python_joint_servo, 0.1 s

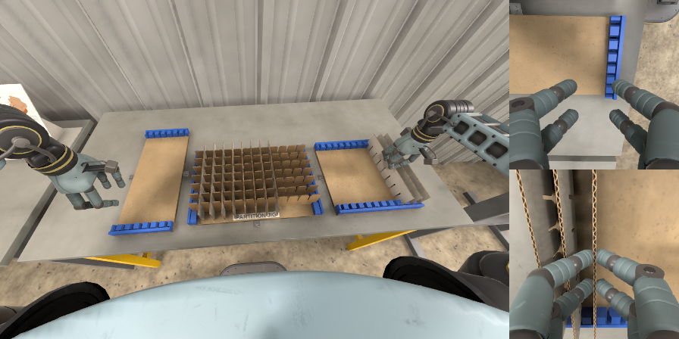R joints 60 75 -70 74 -95 78 87, 455 -533 70, 0 0 -100, -1 100 0, 0, tips 18 -6 130, 19 8 131, -19 8 131, -19 -6 131. L joints 84 95 -82 131 -89 91 -143, 339 355 181, 0 0 -100, -100 -2 0, 34, tips 19 25 131, 19 -25 131, -19 -25 131, -19 25 131. Torso joints 739. Base. Head -4 57. Camera 122 -5 593, 54 -4 -84, -7 -100 0
right.servo_j([1.041, 1.309, -1.229, 1.288, -1.652, 1.369, 1.521])
right.gripper.move(0.000)
right.move_thumb(0.018, -0.006, 0.130)
right.move_index(0.019, 0.008, 0.131)
right.move_middle(-0.019, 0.008, 0.131)
right.move_ring(-0.019, -0.006, 0.131)
left.servo_j([1.460, 1.653, -1.436, 2.285, -1.551, 1.585, -2.492])
left.gripper.move(0.034)
left.move_thumb(0.019, 0.025, 0.131)
left.move_index(0.019, -0.025, 0.131)
left.move_middle(-0.019, -0.025, 0.131)
left.move_ring(-0.019, 0.025, 0.131)
torso.move(0.739)
base.move(0.000, 0.000, 0.000)
head.move(-0.070, 0.997)

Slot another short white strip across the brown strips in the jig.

right.servo_j([1.043, 1.311, -1.228, 1.290, -1.652, 1.372, 1.520])
right.move_thumb(0.018, 0.005, 0.125)
right.move_index(0.019, -0.011, 0.120)
right.move_middle(-0.019, -0.011, 0.121)
right.move_ring(-0.019, 0.012, 0.121)
left.move_thumb(0.019, 0.026, 0.131)
left.move_middle(-0.019, -0.026, 0.131)
